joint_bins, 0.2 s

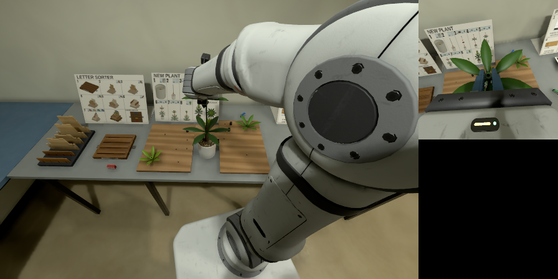R joints -10 -6 129 115 -26 84, 540 -5 370, 71 -28 -64, -37 -93 0, 15. Torso joints 485. Base. Camera -1 129 739, 63 -17 -75, -26 -97 0

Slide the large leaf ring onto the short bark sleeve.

129 131 131 117 131 140 0 128 128 128 128
